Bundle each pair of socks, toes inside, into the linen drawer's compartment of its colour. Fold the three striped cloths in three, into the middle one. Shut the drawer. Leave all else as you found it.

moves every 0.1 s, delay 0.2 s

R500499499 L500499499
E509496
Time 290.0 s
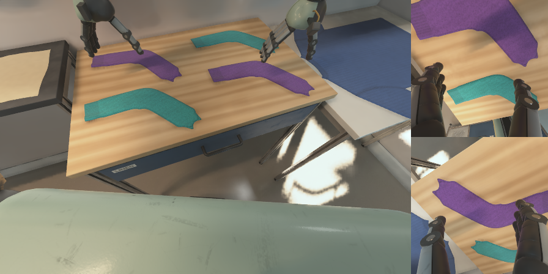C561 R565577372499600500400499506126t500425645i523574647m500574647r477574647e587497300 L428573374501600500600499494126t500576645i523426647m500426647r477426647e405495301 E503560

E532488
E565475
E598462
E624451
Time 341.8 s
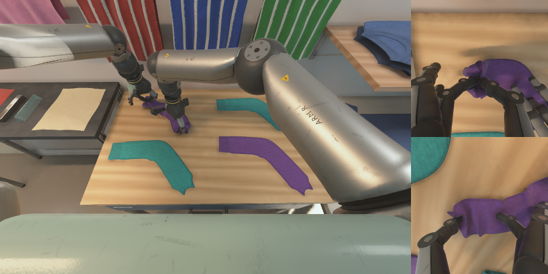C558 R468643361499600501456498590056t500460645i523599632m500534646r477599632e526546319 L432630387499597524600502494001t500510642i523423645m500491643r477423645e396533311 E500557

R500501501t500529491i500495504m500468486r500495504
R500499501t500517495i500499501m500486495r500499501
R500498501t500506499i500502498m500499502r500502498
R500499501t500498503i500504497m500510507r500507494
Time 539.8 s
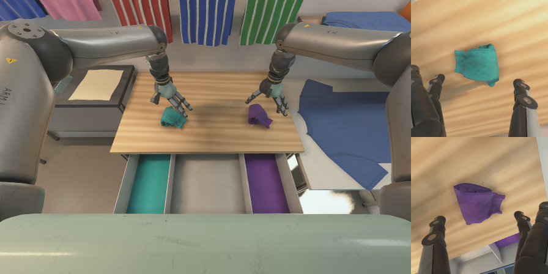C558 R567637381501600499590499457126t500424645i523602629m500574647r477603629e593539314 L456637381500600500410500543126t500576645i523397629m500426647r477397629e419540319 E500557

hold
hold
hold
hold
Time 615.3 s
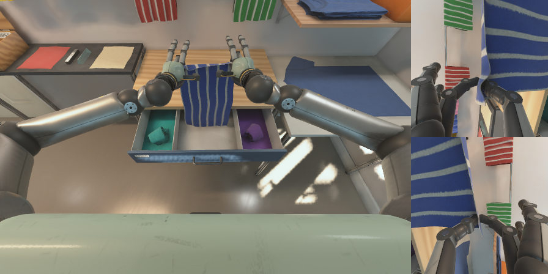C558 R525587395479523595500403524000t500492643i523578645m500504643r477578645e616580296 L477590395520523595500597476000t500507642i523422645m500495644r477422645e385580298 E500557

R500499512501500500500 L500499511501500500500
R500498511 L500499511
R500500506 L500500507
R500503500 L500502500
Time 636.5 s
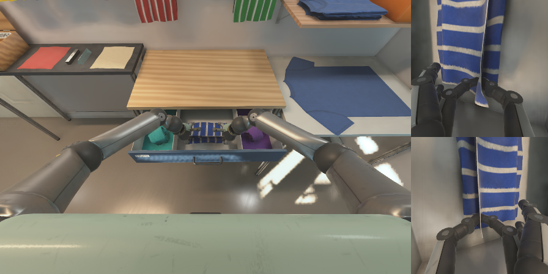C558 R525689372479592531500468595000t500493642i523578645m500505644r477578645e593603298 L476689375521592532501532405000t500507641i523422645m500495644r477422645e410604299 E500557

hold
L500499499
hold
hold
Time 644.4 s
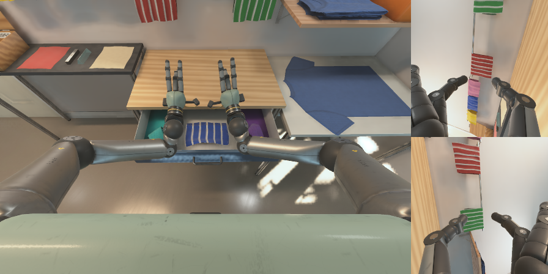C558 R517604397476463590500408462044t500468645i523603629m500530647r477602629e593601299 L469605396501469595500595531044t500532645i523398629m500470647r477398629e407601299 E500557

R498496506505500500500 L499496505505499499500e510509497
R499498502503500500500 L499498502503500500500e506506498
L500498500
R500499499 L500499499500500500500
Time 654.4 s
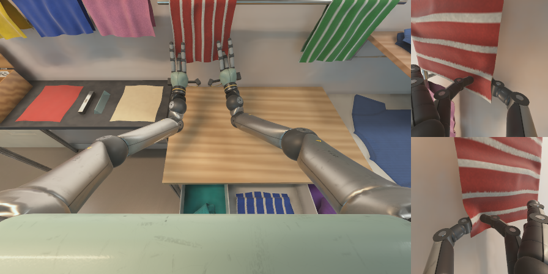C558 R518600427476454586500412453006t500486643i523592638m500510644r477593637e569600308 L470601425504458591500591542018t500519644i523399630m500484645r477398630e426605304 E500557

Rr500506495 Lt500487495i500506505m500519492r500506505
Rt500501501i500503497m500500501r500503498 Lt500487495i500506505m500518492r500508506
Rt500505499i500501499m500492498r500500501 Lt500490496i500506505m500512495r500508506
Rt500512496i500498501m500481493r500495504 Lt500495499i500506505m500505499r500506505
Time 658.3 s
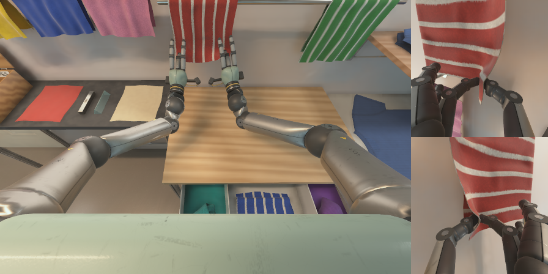C558 R519594418477465591500407464000t500491643i523578645m500504643r477578645e591592306 L471594417508468594500595533000t500509644i523422645m500495643r477422645e409601301 E500557

R503479483491500500500 L503478484491503501500
R504477483490500500500 L503477485491503500500
R504477483490500500500 L503477485491503500500
R504476484490500500500 L503476485491503500500
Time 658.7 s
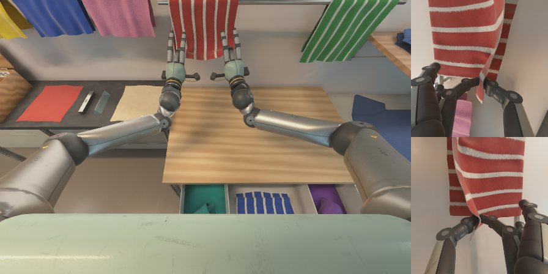C558 R521586412478477595500403476000t500491643i523578645m500504643r477578645e599588304 L473587410512479597500598521000t500509643i523422645m500495643r477422645e401596300 E500557

R503476485490500500500e518479497 L503475486491503500500
R503475486490500500500 L504476486490502500500
R504474488490500500500m500465474 L504475487490502500500e487482501
R502475487489500500500 L504474488490503500500m500535474
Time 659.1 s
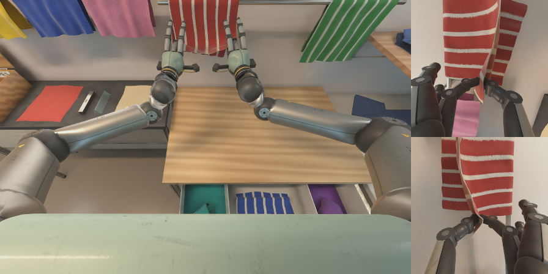C558 R523575405479493597500400493000t500491643i523578645m500504644r477578645e611577302 L474576404516494598501600506000t500509643i523422645m500495644r477422645e392588299 E500557

R503473488490501500500 L502474489491503500500
R503476489491500500500 L502477489492503501500
R502482493493500500500m500464473 L501483492493502501500
R503487496496500500500 L501489495495501500500
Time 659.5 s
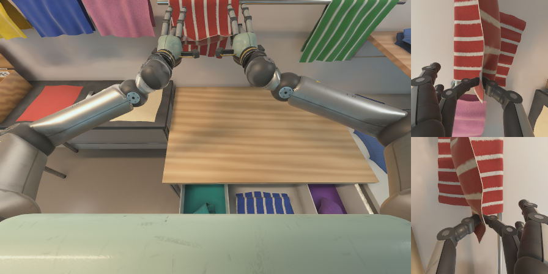C558 R524565400479508598500400508000t500493643i523578645m500505644r477578645e615572300 L476565399520507598501600492000t500509643i523422645m500495644r477422645e388583300 E500557

R501495497498500500500e497496503 L501495497
Le501498502
hold
hold
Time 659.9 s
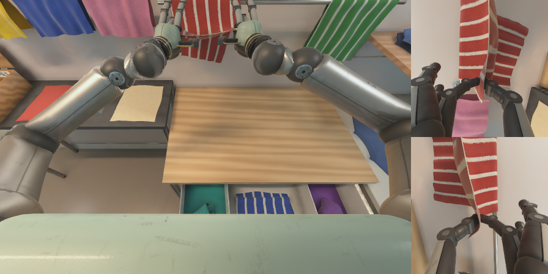C558 R525561398480513597500401514000t500493643i523578645m500505644r477578645e615570301 L476561397521513597500599487000t500509643i523422645m500495644r477422645e390584300 E500557

hold
hold
R500500499
L500500499
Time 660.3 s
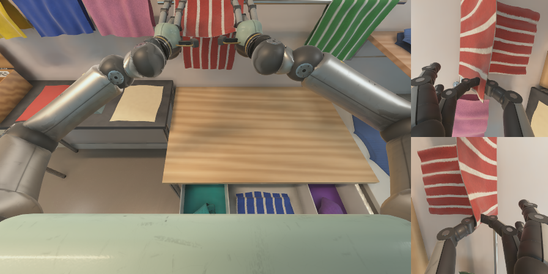C558 R525561398480513597500401514000t500493643i523578645m500505644r477578645e615571301 L476561397521513597500599487000t500509643i523422645m500495644r477422645e390583300 E500557

hold
hold
L500499498
hold
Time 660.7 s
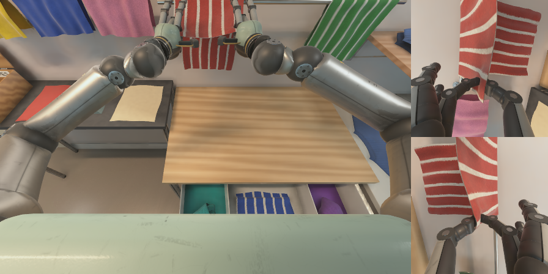C558 R525561398480513597500401514000t500493643i523578645m500505644r477578645e615571301 L477561397521513597500599487000t500509643i523422645m500495644r477422645e390584300 E500557

hold
hold
hold
B499499500
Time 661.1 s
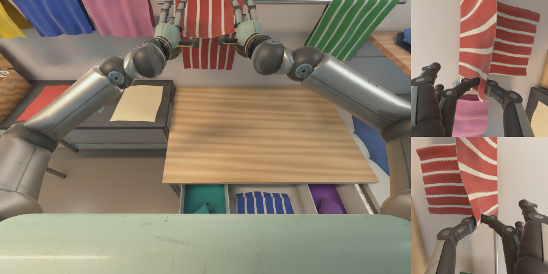C558 R525561398480513597500401514000t500493643i523578645m500505644r477578645e615571301 L477561397521513597500599487000t500509643i523422645m500495644r477422645e390584300 E500557

B494497500
B487492500
R501498496 B480488500
B473484500
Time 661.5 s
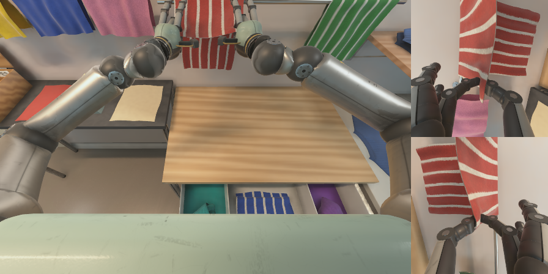C558 R525561398480514597500401514000t500493643i523578645m500505644r477578645e616570299 L477562397521513597500599486000t500509643i523422645m500495644r477422645e391583298 E500557

B466480500
B460476500
B455473500
B451471500
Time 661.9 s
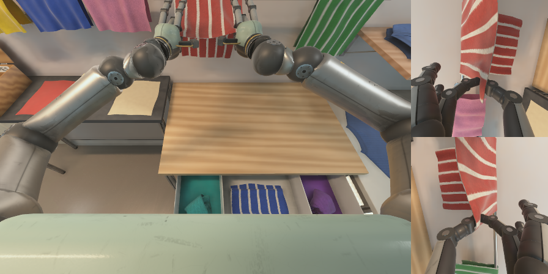C558 R525561398480513597500401514000t500493643i523578645m500505644r477578645e615571300 L477562397521513597500599487000t500509643i523422645m500495644r477422645e390583299 E500557

B446468500
B444467500
B442466500
B441464500
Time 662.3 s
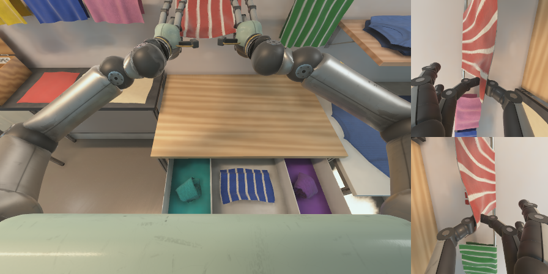C558 R525561398480513597500401514000t500493643i523578645m500505644r477578645e617571297 L477561397521513597500599487000t500509643i523422645m500495644r477422645e392584297 E500557

B440463500
B439464500
B441466499
B443466499
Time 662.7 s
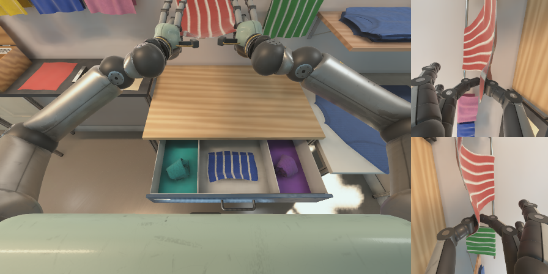C558 R525561398480513597500401514000t500493643i523578645m500505644r477578645e617571297 L477562397521513597500599486000t500509643i523422645m500495644r477422645e392584297 E500557

B447468500
B450470500
B455473500
B459476500
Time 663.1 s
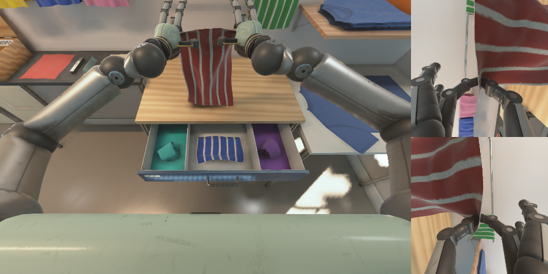C558 R525561399480513597500401514000t500493643i523578645m500505644r477578645e616571299 L477561397521513597500599487000t500509643i523422645m500495644r477422645e391584298 E500557

B465479500
B471483500
B478487500
B485491500
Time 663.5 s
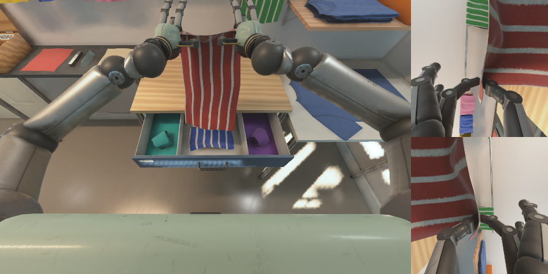C557 R525561399480513597500401514000t500493643i523578645m500505644r477578645e615571300 L477561398521513597500599487000t500509643i523422645m500495644r477422645e390584300 E500557

B493495500
hold
hold
hold
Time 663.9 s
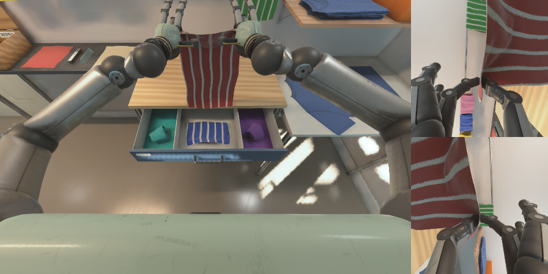C557 R525561399480513597500401514000t500493643i523578645m500505644r477578645e614571302 L476561398521513597500599487000t500509643i523422645m500495644r477422645e389584301 E500557

L500498497
hold
hold
hold
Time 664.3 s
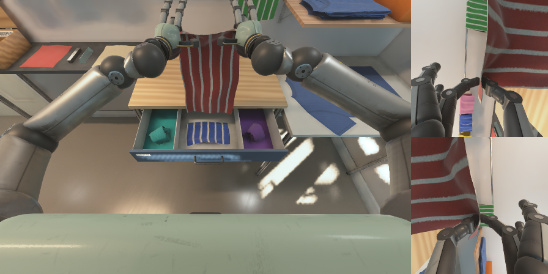C558 R525561398480513597500401514000t500493643i523578645m500505644r477578645e615571301 L477562397521513597500599487000t500509643i523422645m500495644r477422645e390584300 E500557

hold
hold
hold
hold
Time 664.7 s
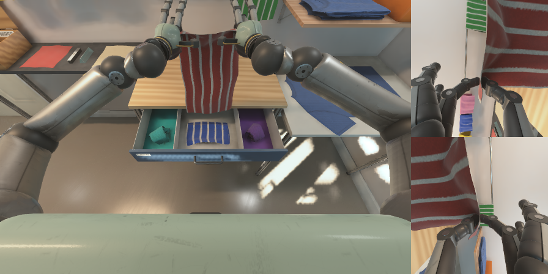C558 R525561398480513597500401514000t500493643i523578645m500505644r477578645e615571301 L477562397521513597500599486000t500509643i523422645m500495644r477422645e390584300 E500557

hold
hold
hold
hold
